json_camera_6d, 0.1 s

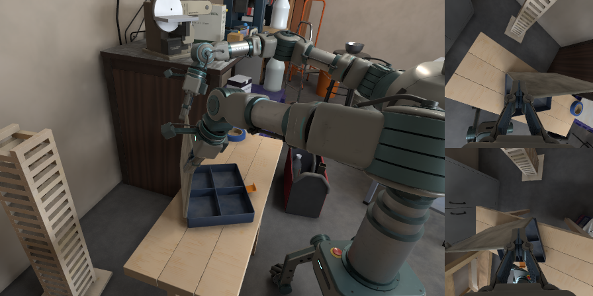R -134 -110 934, -32 94 15, 6 -14 99, 0. L -82 48 682, -43 61 67, -16 -78 61, 0. Base. Camera 645, 6 -85 -52
{"right": {"position": [-0.134, -0.110, 0.934], "rotation": [-0.947, -0.321, 0.014, 0.060, -0.136, 0.989], "gripper": 0.000}, "left": {"position": [-0.082, 0.048, 0.682], "rotation": [-0.890, -0.157, -0.429, -0.156, -0.778, 0.609], "gripper": 0.000}, "base": [0.000, 0.000, 0.000]}

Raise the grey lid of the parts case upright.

{"right": {"position": [-0.157, -0.106, 0.924], "rotation": [-0.940, -0.341, 0.010, 0.054, -0.120, 0.991], "gripper": 0.000}, "left": {"position": [-0.108, 0.046, 0.680], "rotation": [-0.879, -0.177, -0.442, -0.145, -0.785, 0.603], "gripper": 0.000}, "base": [0.000, 0.000, 0.000]}
